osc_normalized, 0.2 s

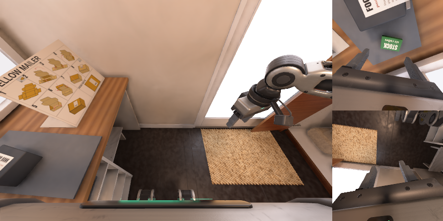R 340 -271 954, -1 0 -100, -34 94 0, 61. L 252 725 912, 6 6 -100, -72 70 0, 95. Base. Head 0 52. Camera 115 0 1309, 62 0 -79, 0 -100 0

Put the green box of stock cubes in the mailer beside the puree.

[0.000, 0.000, 0.000, 0.000, 0.000, 0.000, -0.11, 0.000, 0.000, 0.000, 0.006, -0.002, -0.001, -0.77, 0.000, 0.000, 0.000, 0.000, 0.000]
